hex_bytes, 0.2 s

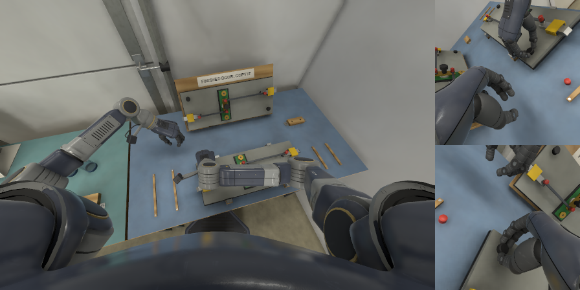R -64 637 254, 2 100 3, -25 -2 97, 15, tips 15 31 124, 24 61 125, 6 60 126, -10 43 56, -22 42 51. L -198 584 343, 0 100 0, -100 0 0, 22, tips 15 -29 125, 24 -65 125, 7 -65 125, -10 -40 66, -21 -39 59. Base. Head 0 60. Camera 692, 0 87 50, 100 0 0

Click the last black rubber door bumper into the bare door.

800800805800800800FEE80D85C7D98007DA7E78017DA7E67F47FF7F3800800800800800800800800800C4D800800800800800800800800800800800800800800800800800800800800
